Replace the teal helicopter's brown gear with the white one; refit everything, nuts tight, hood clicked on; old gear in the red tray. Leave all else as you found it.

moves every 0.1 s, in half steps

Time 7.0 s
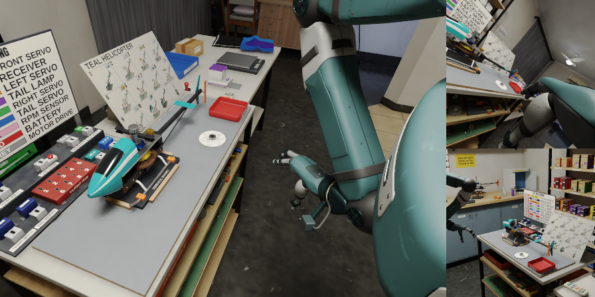C538 R545616363481588544475453584096t515488623i521606624m504606625e545520376

hold
B500500497
B500500488
B500500475
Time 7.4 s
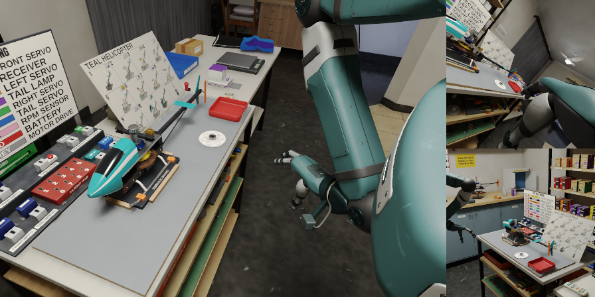C538 R546616364482588544476453585096t515488623i521606624m504606625e546520377

B500500462
R502500501 B500500451
B500500441
B500500433
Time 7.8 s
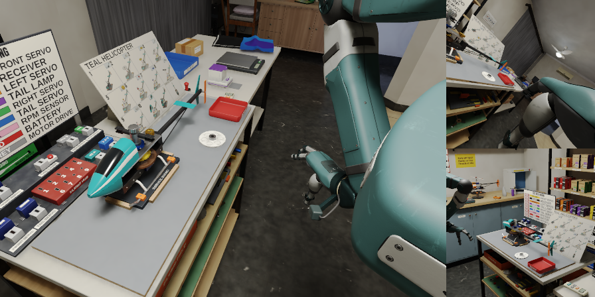C538 R558616369489588546489453587096t515488623i521606624m504606625e558520381

B500500426
B500500422
B500500419
B500500418
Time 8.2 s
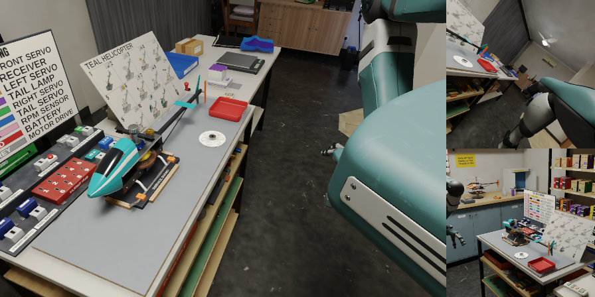C538 R577616373499588548509453588096t515488623i521606624m504606625e579520384

B500500420
B500500423
B500500429
B500500436
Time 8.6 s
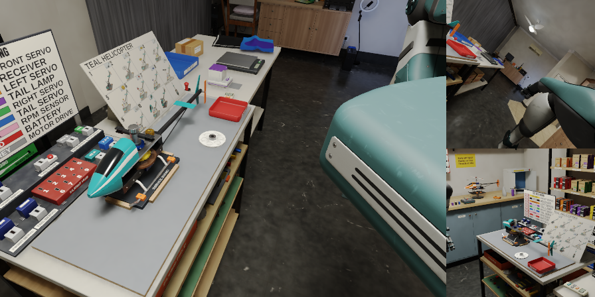C538 R595616372510588547528453584096t515488623i521606624m504606625e600520383

B500500446
B500500457
B500500469
B500500481
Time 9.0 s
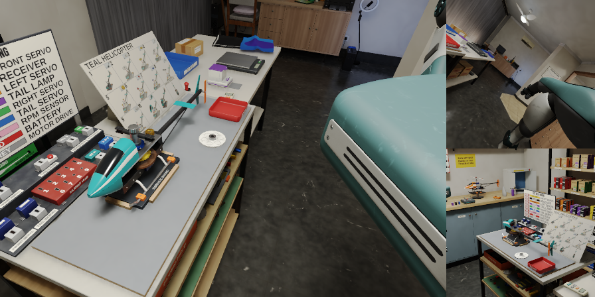C538 R605616371515588545537453580096t515488623i521606624m504606625e612520380

B502500492
B512500499
R499500502 B528500501
B542500501
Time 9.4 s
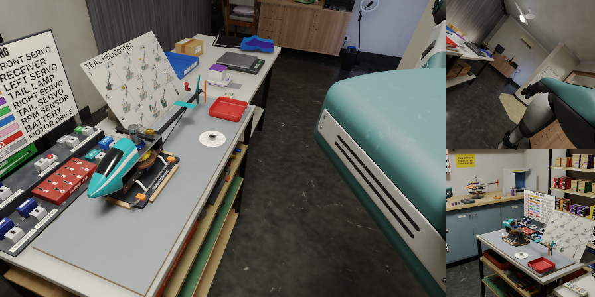C538 R604616377515588545538452579096t515488623i521606624m504606625e613520385

B548500500
B546500500
B534500500
B517500500
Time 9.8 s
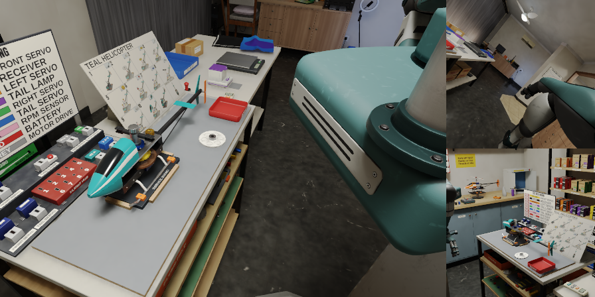C538 R601617395515588545538453580096t515488623i521606624m504606625e610520403

hold
hold
hold
hold
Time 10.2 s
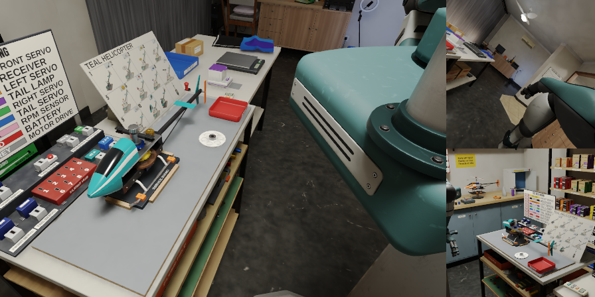C538 R601616394515588545538453580096t515488623i521606624m504606625e610520404

R481492524497490501500t500504501i500496501m500495500
R461482546494478501500t500505501i500494501m500499500
R435472567493468503500t500517504i500489503m500493501
R416468578492462502500t500506500i500496500m500495500
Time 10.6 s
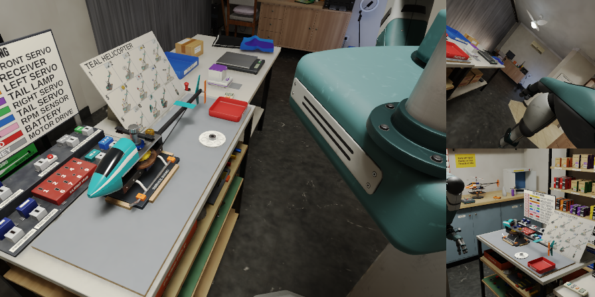C538 R591612404507590543524456587085t515498626i521597627m504601626e600511409

R398464578490458500500i500497499
R388464572490458500500m500496499
R378464562490458500500t500510501i500494501m500495500
R373464552490460500500t499500500i500500501m500498500
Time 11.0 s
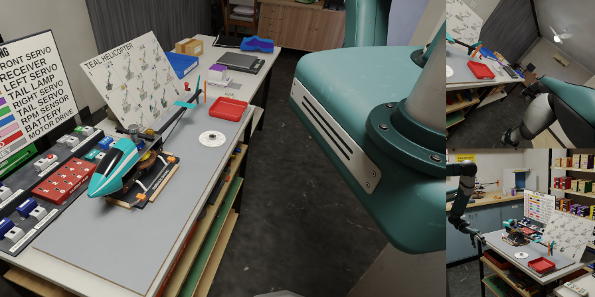C538 R568605418495593537497463593076t515503625i521593626m504595625e576490411

R368466541489460498500t500498500i500501500
R365468531489462498500
R364468521489464498500
R361468512489464498500
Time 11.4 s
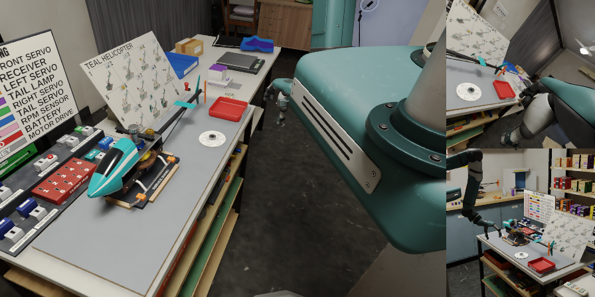C538 R541599424489595528472470591082t515499625i521595626m504596625e554473404

R361468502491464496500
R360470492491466496500
R361470480491466496500
R361472473491466496500
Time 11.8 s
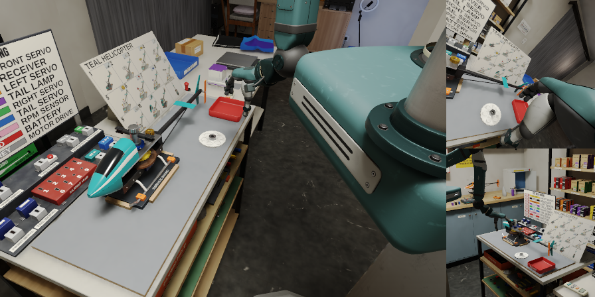C538 R513593421487597518449477583082t515499625i521595626m504596625e539461391

R363472463492468494500
R365472457492468494500
R369472447492468494500
R372474439493470493500
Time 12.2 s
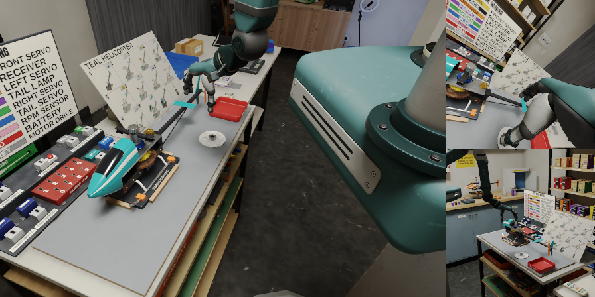C538 R486587412489599510431485570082t515499625i521595626m504596625e529454378

R377474431493470493500
R380476423493470493500
R384476418495470494500
R392476414496472492500
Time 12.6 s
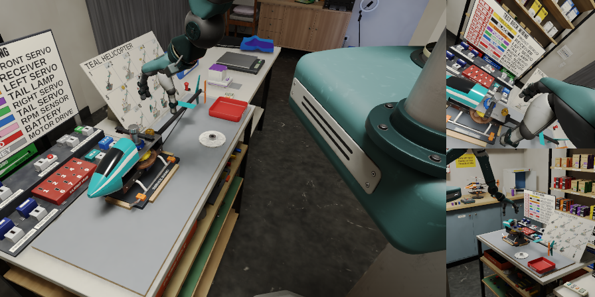C538 R462582397493600504416492554082t515499625i521595626m504596625e521451365

R403478415496474492500
R415480418496476492500
R430482426496480495500
R443484435496484495500
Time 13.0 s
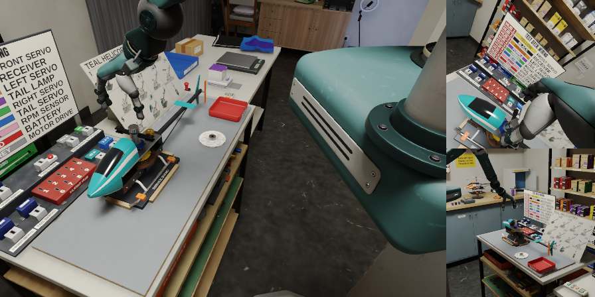C538 R446578381498600501409498540082t515499625i521595626m504596625e516450355

R455488445498488496500
R466492458499490497500
R481496475498494499500
hold
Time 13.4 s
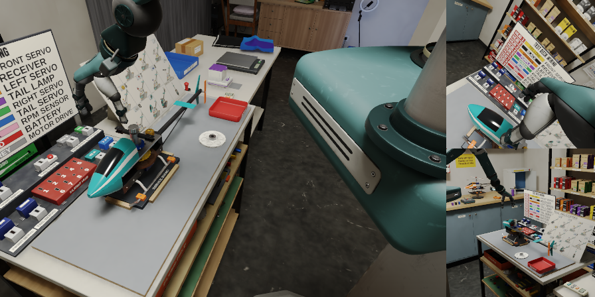C538 R441577374500600500406500535082t515499625i521595626m504596625e514450351

hold
R501500498
hold
R500510500e500510500
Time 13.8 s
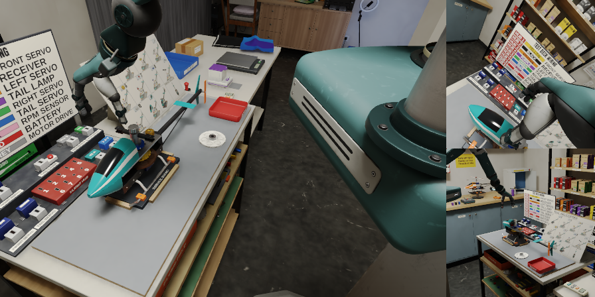C538 R441577373500600500406500535082t515499625i521595626m504596625e514450350

R500526500e500526500
R500542500e499542502
R500550500e497548501
R500552500e496550502
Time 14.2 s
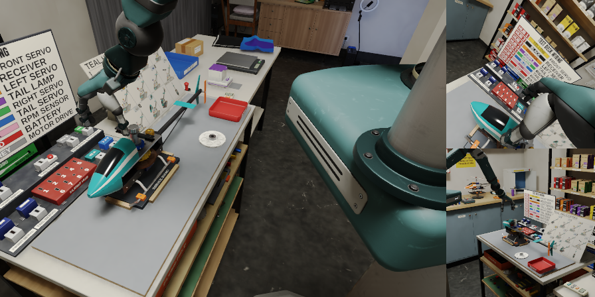C538 R440586373500600500406500535082t515499625i521595626m504596625e513458351

R502548501e499546502
R502536501e503538499
R502520501e507524497
hold
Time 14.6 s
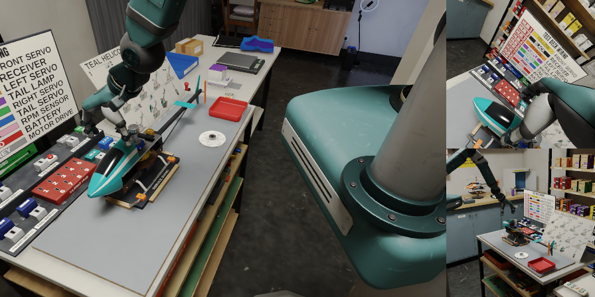C538 R441593373500600500406500535082t515499625i521595626m504596625e514466351

hold
hold
hold
R496518502t500501500i500499500m500498500
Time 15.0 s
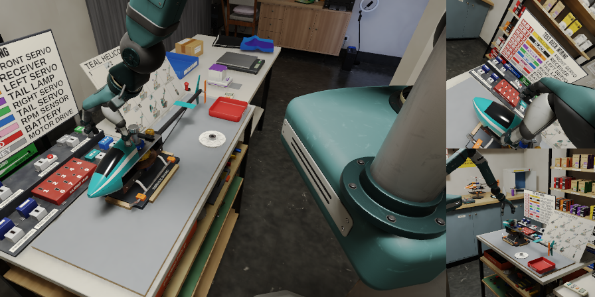C538 R440593374500600500406500535082t515499625i521595626m504596625e514466351

R491538503t500503500i500496500m500495500
R489556505t500503500m500495500
R492564504t500503500i500496500m500496500
R498574503t500503500
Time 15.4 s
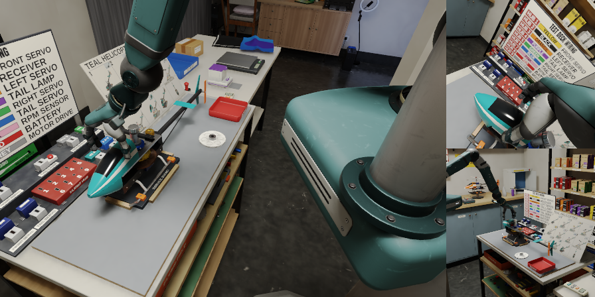C538 R439604374501600500406501535073t515502625i521590626m504590625e509474352

R500576500t500510500i500494500m500496500
R500558500t500502500i500499500m500499500
R500534500t500510500i500493500m500496500
R503514499t500497500i500502500m500501500
